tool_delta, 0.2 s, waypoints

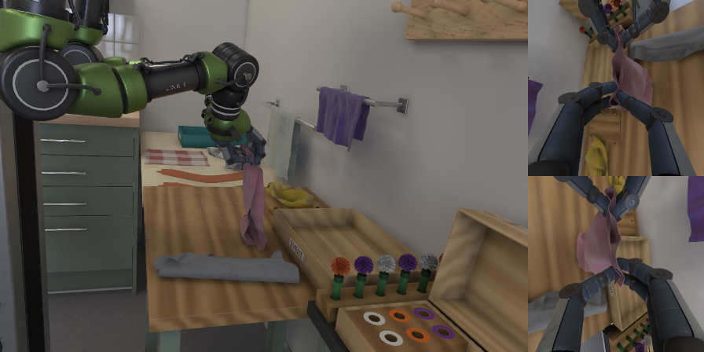R -4 233 930, 47 71 53, 76 -63 18, 0, tips 0 -4 142, 12 6 145, -12 6 145. L -25 233 1016, 62 61 -48, -76 63 -18, 0, tips 0 5 142, 12 -8 145, -12 -8 145. Camera 455, 3 28 96, 99 -10 0

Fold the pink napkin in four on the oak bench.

R499469503505500503500t500509495i500492496m500492497 L497531503495500497500t500491496i500509496m500509496
